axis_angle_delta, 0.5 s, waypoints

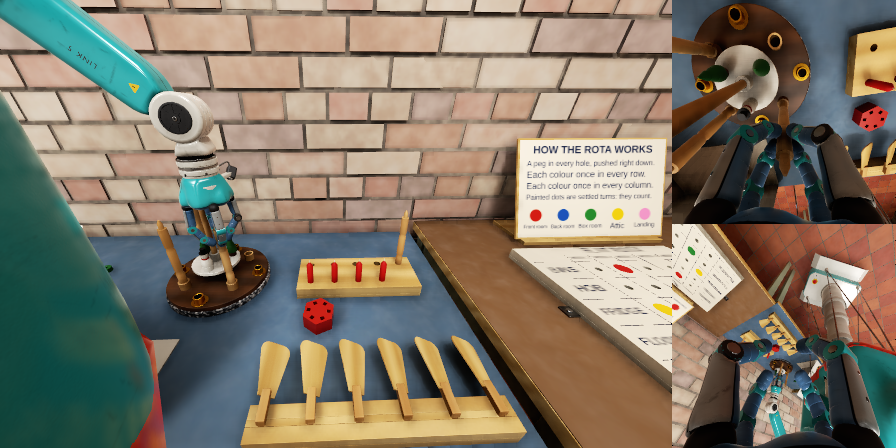R 299 -299 1256, 11 40 -91, -87 48 11, 40, tips 0 -26 123, 27 0 123, 0 27 123, -27 0 123. L 237 495 936, 0 -1 -100, 99 -11 0, 12, tips 0 13 123, 12 0 123, 0 -13 124, -14 0 123. Base. Head 46 28. Camera 139 65 1166, 61 64 -47, 72 -70 0

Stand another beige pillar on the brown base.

right position: 0.0 0.0 0.0; gripper: 4.0; thumb: 0.0 0.0 0.0; index: 0.1 0.0 0.0; middle: 0.0 0.0 0.0; ring: 0.0 0.0 0.0
left position: 0.0 0.0 -0.1; rotation: -0.76 0.60 -0.23 0.1; gripper: 3.1; thumb: 0.0 1.0 0.0; index: 0.9 0.0 0.0; middle: 0.0 -0.9 0.0; ring: -0.8 0.0 0.0
base: 0.0 0.0 0.0
